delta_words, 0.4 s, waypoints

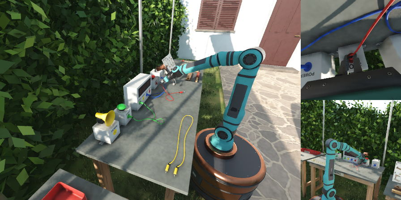R 94 561 1268, -72 64 27, -35 0 -94, 14. Camera 618, 1 51 86, 100 -1 0

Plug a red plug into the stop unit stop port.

R left 14 away 6 tipleft 1 close 13
